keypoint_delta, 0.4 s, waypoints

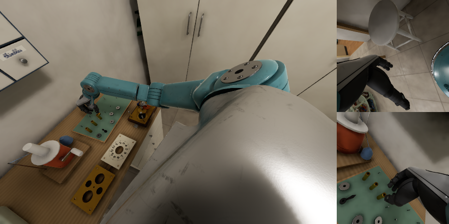R -410 510 347, 0 100 0, -100 0 8, 21, tips 15 29 125, 24 65 125, 6 65 125. L -203 752 -303, 58 77 -27, 81 -51 28, 96, tips 15 12 123, 21 -106 124, 4 -106 125. Base. Camera 1363, 0 83 56, 100 0 0

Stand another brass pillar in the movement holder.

R500511501499500501499499501t500500500i500500500m500501500 L500500500 B500500500
